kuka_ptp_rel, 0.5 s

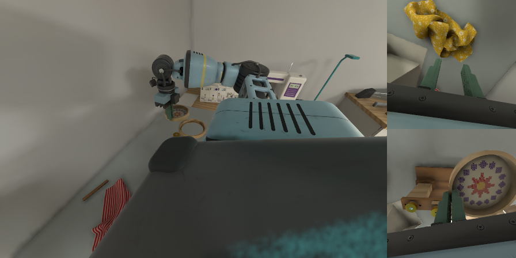R joints 13 94 15 110 -84 96 27, 377 -503 263, 0 0 -100, -11 -99 0, 4. L joints 137 59 -118 126 98 -78 -17, 391 267 217, 1 0 -100, 99 16 0, 38. Torso joints 454. Base. Head -70 40. Camera 114 -80 598, 26 -72 -65, -94 -34 0

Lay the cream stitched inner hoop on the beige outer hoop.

R: PTP_REL {A1 -19.01, A2 -21.64, A3 31.88, A4 10.40, A5 -10.82, A6 17.82, A7 9.63}
R: GRIP(0.4)
